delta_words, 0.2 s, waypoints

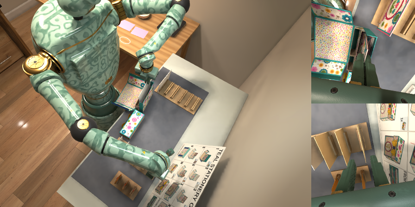R 50 915 126, -2 100 2, 83 3 -55, 28. L 15 876 584, 7 100 0, 91 -6 -40, 1. Base. Camera 1875, 6 89 46, 100 -7 0

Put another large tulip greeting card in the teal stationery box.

R right 0 L left 1 down 38 away 3 tipaway 0 close 1 B500501500
